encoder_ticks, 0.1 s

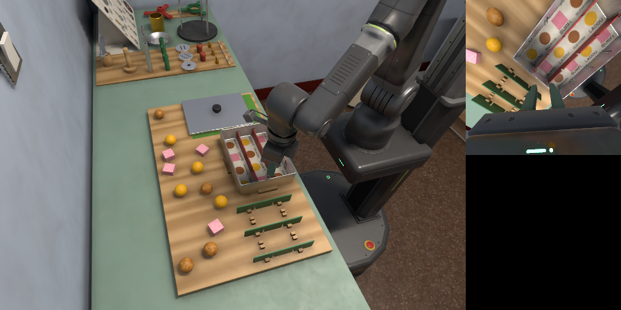R joints -24 28 101 0 50 68, 459 109 118, 0 0 -100, -68 -73 0, 24. Torso joints 427. Base. Camera 721 536 749, -21 -61 -77, -96 28 3
1770,2371,3198,2045,2620,2816,24,427,0,0,2048

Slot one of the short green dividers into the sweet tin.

1741,2391,3173,2045,2627,2646,24,427,0,0,2048
